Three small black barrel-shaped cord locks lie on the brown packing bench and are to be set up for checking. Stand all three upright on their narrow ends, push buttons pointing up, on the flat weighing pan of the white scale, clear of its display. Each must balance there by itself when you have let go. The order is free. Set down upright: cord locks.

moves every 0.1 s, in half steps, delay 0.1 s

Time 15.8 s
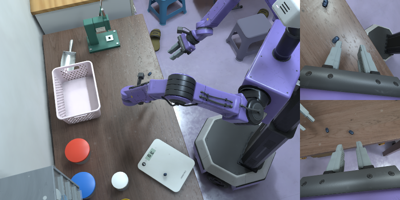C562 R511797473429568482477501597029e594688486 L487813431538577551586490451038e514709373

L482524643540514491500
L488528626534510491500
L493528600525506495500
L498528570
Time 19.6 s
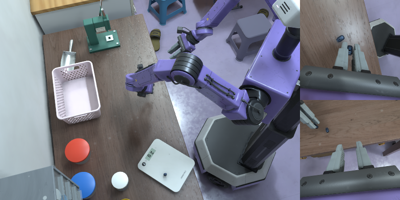C562 R511797473429568482477501597029e594688487 L486815429526592528595480477014e521703389

L522492335444476506500
L524492336446476505500
L528494337448476505500
L532496336450478506500
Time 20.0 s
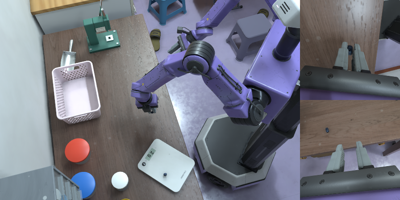C562 R512797473429568482477501597029e594688487 L490813401520598501598480499014e531695394

L536498337450478506500
L542500339453478505500
L545504342451478504500
L548508345452478507500
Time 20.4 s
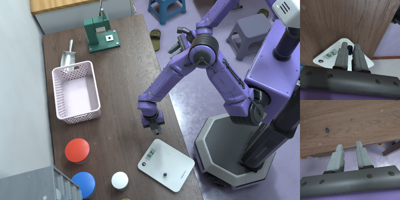C562 R512797473429568482477501597029e594688486 L496813372518595476597486518014e535694401

L548514360455480505500
L547520378459482504500
L539528405465486504500
L531532430474490503500
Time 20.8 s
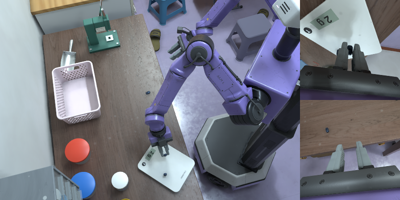C562 R512797473429568482477501597029e594688486 L504816349519587455595496532014e533702408

L521532458483494501500
L511526478
L502516492
L501508498
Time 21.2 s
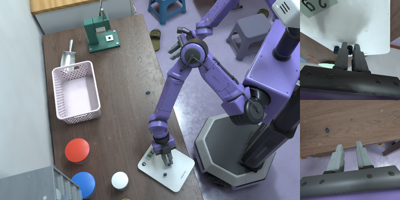C562 R511797473429568482477501597029e594688486 L507821341520582447593500536014e530710412

hold
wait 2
L502504501
L502506501
L500508500
